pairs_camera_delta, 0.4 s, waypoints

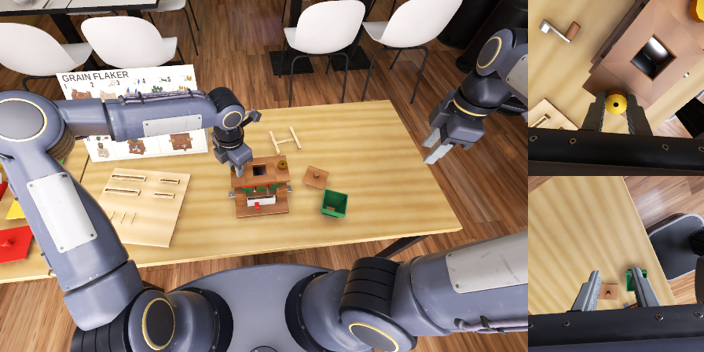R 375 -58 551, 0 54 84, -29 80 -52, 40. L -81 -21 701, 0 54 84, 66 63 -40, 26. Base. Camera 733, 0 -54 -84

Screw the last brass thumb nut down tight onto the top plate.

R: position x=+0 y=+0 z=+0 | L: position x=+2 y=+2 z=+1 rotation rx=-0.1 ry=+6.6 rz=+10.4 grip=-26
